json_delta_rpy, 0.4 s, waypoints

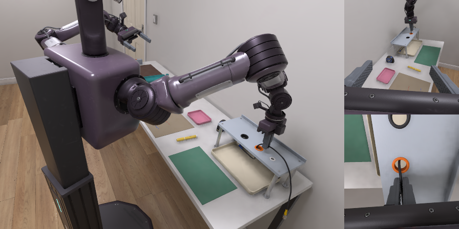R 493 -478 186, -3 -10 -99, 96 -28 0, 4. L 471 263 427, 16 -93 -33, -97 -9 -22, 110. Base. Camera -269 -582 719, 66 53 -54, 66 -75 8

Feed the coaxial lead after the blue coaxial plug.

{"right": {"position": {"x": -4.8, "y": -6.7, "z": 53.3}, "rotation": {"roll": -1.8, "pitch": 0.9, "yaw": -3.7}, "grip": 0.00}, "left": {"position": {"x": -0.3, "y": -0.3, "z": 0.2}, "rotation": {"roll": 0.0, "pitch": -0.1, "yaw": 0.0}}}
